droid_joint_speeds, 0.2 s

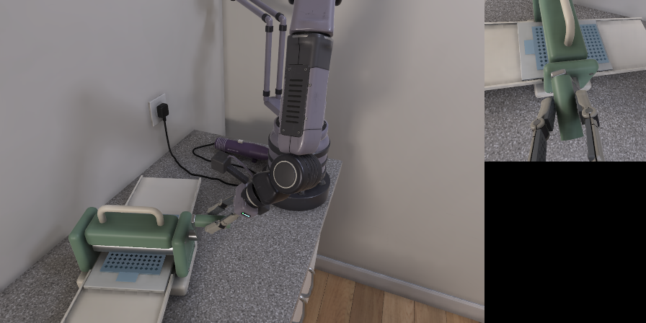R joints -57 43 114 121 -53 125, 319 242 193, 50 -50 -71, -40 -86 32, 23. Camera 446 690 617, -32 -78 -54, -93 37 0

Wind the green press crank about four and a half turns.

[0.05, -0.27, 0.62, -0.28, 0.19, 0.37, 0.80]
